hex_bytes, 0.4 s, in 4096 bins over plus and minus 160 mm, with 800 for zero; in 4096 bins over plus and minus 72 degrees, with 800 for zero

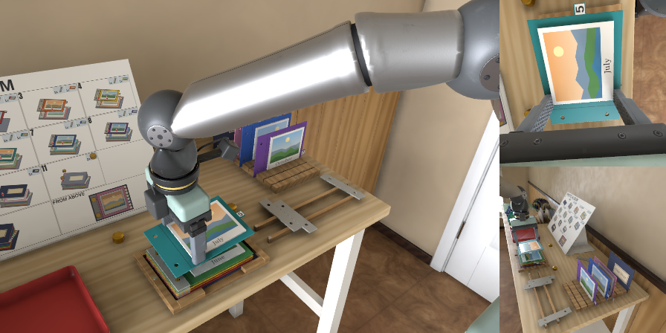R -83 455 499, 2 99 14, 61 9 -79, 87. Camera 536, 3 53 84, 100 -6 0

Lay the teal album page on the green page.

7F581089A8008008004D1
